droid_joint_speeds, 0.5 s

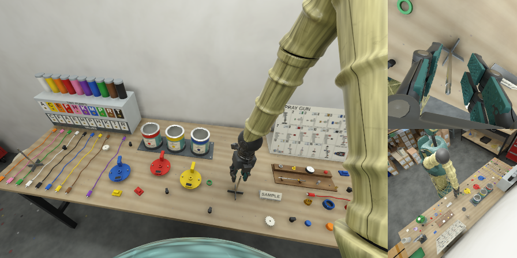R joints 133 4 4 128 -42 -8 37, 550 -207 136, -1 0 -100, 9 -100 0, 40. Torso joints 764. Base. Camera 133 -1 817, 73 0 -68, -1 -100 0

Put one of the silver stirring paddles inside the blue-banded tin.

[0.00, 0.00, 0.00, 0.00, 0.00, 0.00, 0.00, 1.00, 0.000, 0.000, 0.000, 0.000]
